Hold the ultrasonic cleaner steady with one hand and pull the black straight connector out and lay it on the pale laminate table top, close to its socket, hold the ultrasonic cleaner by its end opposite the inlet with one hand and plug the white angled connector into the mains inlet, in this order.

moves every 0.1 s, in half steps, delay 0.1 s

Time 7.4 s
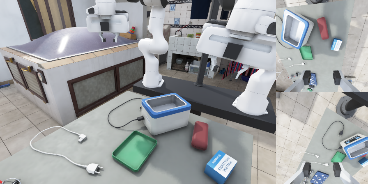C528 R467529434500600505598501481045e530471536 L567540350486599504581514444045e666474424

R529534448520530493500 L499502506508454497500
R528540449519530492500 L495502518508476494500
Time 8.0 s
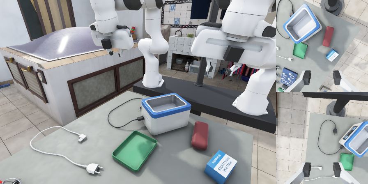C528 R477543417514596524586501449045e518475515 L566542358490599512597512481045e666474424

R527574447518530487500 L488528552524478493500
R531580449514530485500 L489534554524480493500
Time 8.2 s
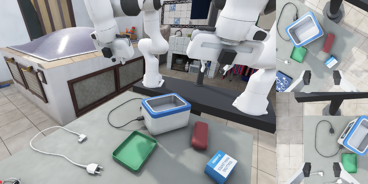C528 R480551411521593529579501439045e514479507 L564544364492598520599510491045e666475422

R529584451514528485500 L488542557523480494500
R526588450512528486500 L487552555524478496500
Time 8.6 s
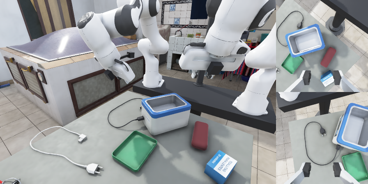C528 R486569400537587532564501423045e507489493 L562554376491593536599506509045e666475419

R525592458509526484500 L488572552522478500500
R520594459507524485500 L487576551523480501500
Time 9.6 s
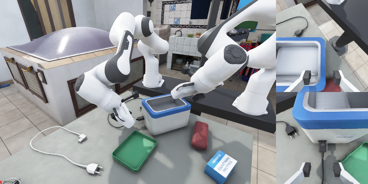C528 R495606384563574525536501407045e497516474 L558584395478580556593500536045e664482404

R500502500498500501497
R506502501 L498504501
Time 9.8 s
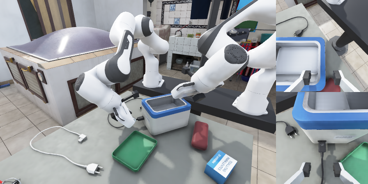C528 R495606384562574524536500407045e497516474 L558584394478580556593500536045e664482405

R513504505 L496514505
R524508510500498500500 L494522509
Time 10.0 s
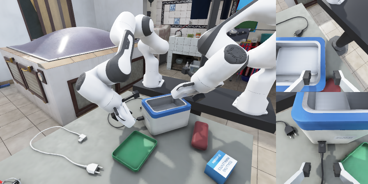C528 R496606384562575524536500407045e497515474 L557585394478580556593500536045e664482404

R534510513 L495528513
R535512512 L495528513
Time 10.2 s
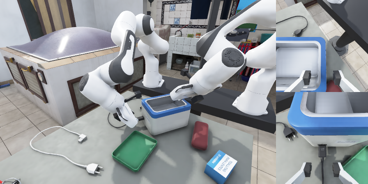C528 R499608386562575524536500407042e498514475 L557587396478580556593500536045e663483403

R531514513 L494526512
R521512510 L496520508
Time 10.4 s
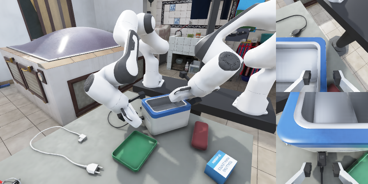C528 R503609387562574524536500407042e499512475 L556591397478580556593500536045e662484401

R513510505 L497514507
R507506503
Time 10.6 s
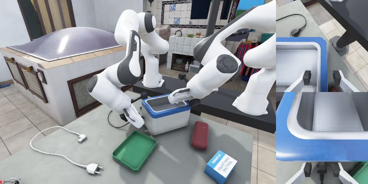C528 R505610388562575524536500407042e500511475 L556593398478580556593500536045e661485400

L498502501
L500500500
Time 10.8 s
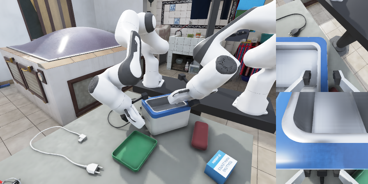C528 R506611388562575524536500407042e500511475 L556593398478580556593500536045e661486400

R499500498499500498460 L500500500500500500460
R500500500499500498460 L500500500500500500460
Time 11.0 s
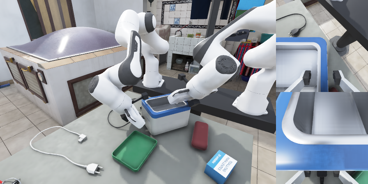C528 R506611388562575524536500407042e501511475 L556593398478580556593500536045e661486400

R498500501500500500460 L500500500500500500460
R500500500
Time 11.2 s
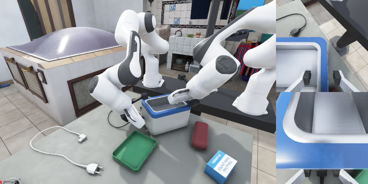C528 R506611388563574524537499407039e500511475 L556593398478580556593500536041e661486400

R500500500500500500473 L500500500500500500470
L499500498
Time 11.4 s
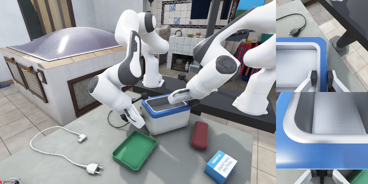C528 R506611388562574524536500407020e500511475 L556593398478580556593500536020e661486400

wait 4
R494500499
R489500495
R483500493
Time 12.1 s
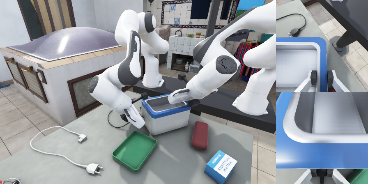C528 R506611388563574524537500407020e500511475 L556593398478580556593500536020e661486400

R477500492
R469500490
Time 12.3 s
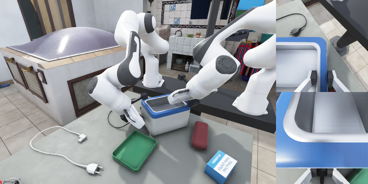C528 R505611387563574525537500407020e500512475 L555593398478580556593500537020e660486399

R460500489
R453500489
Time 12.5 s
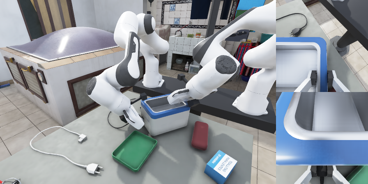C528 R505611387563573525537500407020e499514474 L555593398478580556593500537020e660486399

R452500490
R464500494
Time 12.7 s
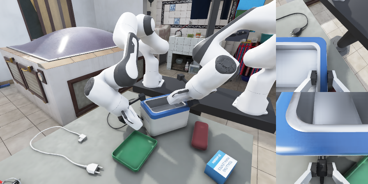C528 R502611386563574525537499407020e499515474 L554593398477580555593500538020e660486399

hold
hold
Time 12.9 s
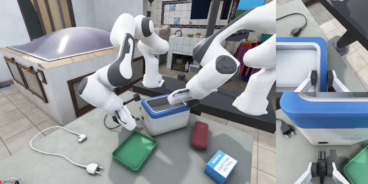C528 R497611385563574524536499407020e497517474 L555593398478580556593500537020e660486400

hold
R494504512
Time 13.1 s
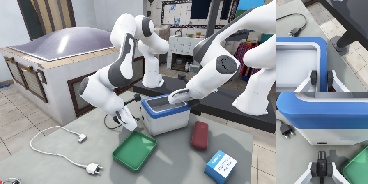C528 R497611385562574524537500407020e497517473 L555593398478580556593500536020e660486399

R488508525
R483512539
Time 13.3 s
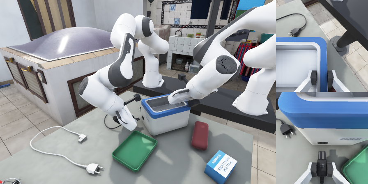C528 R497611386562574524537500407020e497516474 L556593398478580556593500536020e660486400

R480514545 L501500502
R477516548
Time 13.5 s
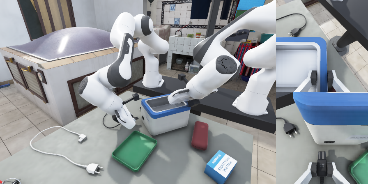C528 R495613390563574524537499407020e497514476 L556593398478580556593500536020e661486400

R479518544
R487518531
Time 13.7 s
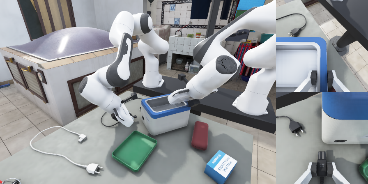C528 R493614395563574524536499407020e496511478 L556593398478580556593500536020e661486400

R493516517
R496512508
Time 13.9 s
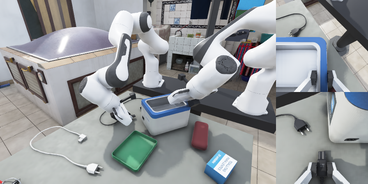C528 R491617399563574524536499407020e495510479 L556593398478580556593500536020e661486399

R500510503501500502525
hold
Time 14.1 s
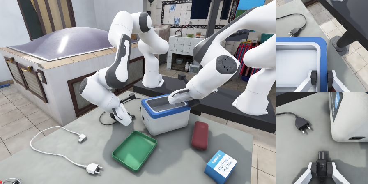C528 R491618400562574524536499407020e495510479 L556593398478580556593500536020e661486400

hold
hold
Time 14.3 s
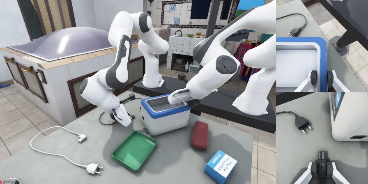C528 R491618400562575524536500407020e495511479 L556593398478580556593500537020e661486400

hold
R500500500
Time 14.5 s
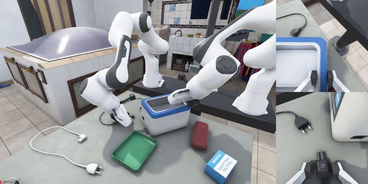C528 R491619400562575524536500407045e495511478 L556593398478580556593500537020e661486400

hold
hold
R496484498
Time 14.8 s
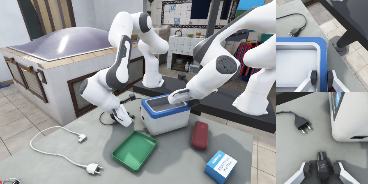C528 R491619400562575524536500407045e495511478 L556593398478580556593500537020e661486400

R490466497500498500500
R485456493498492501500
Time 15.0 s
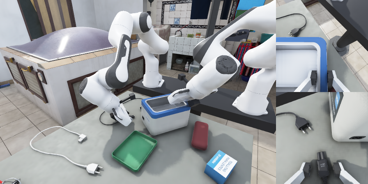C528 R490616399562575524537500407045e495510479 L556593398478580556593500537020e661486400

R484460494498486504500
R483470493496476505500
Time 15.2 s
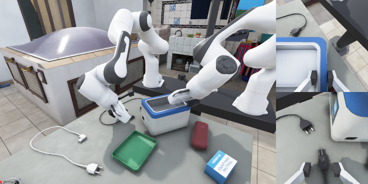C528 R489612399560575526540500408045e495509479 L556593398478580556593500537020e661486400

R483478490494470509500
R486488490494466509500
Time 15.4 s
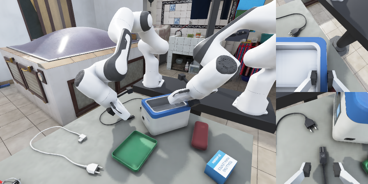C528 R486608398556577530549499413045e496509479 L556593398478580556593500537020e661486400

R484488491494464509500
R484492491494464509500
